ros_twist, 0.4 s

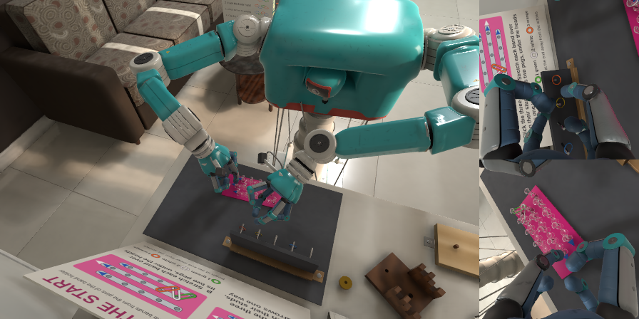R 475 -209 40, 3 52 -85, -3 -85 -52, 6, tips 0 0 123, 20 0 91, 0 19 91, -19 0 91. L 579 -121 76, 68 -52 -51, -73 -42 -54, 14, tips 0 12 121, 19 0 91, 0 -15 123, -19 0 91. Base. Camera 831 -58 649, -56 -21 -80, -27 96 -6

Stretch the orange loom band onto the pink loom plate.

right_twist: {linear: {x: 0.000, y: 0.000, z: 0.000}, angular: {x: 0.00, y: 0.00, z: 0.00}}
right_gripper: {position: 0.006}
right_thumb: {thumb_x: 0.000, thumb_y: 0.000, thumb_z: 0.000}
right_index: {index_x: 0.000, index_y: 0.000, index_z: 0.000}
right_middle: {middle_x: 0.000, middle_y: 0.000, middle_z: 0.000}
right_ring: {ring_x: 0.000, ring_y: 0.000, ring_z: 0.000}
left_twist: {linear: {x: 0.023, y: -0.016, z: -0.016}, angular: {x: 0.00, y: -0.02, z: -0.03}}
left_gripper: {position: 0.014}
left_thumb: {thumb_x: 0.000, thumb_y: 0.000, thumb_z: 0.000}
left_index: {index_x: 0.000, index_y: 0.000, index_z: 0.000}
left_middle: {middle_x: 0.000, middle_y: 0.000, middle_z: 0.000}
left_ring: {ring_x: 0.000, ring_y: 0.000, ring_z: 0.000}
cmd_vel: {linear: {x: 0.000, y: 0.000}, angular: {z: 0.000}}
